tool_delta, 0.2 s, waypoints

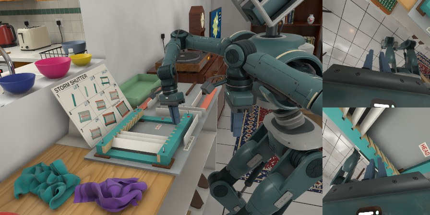R 36 519 1079, 16 97 -20, -63 25 73, 10. L 184 362 678, 0 100 0, 0 0 100, 18. Base. Camera 616, -2 39 92, 100 5 0

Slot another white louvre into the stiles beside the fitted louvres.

R474485506485494470501 L500500500 B500500500
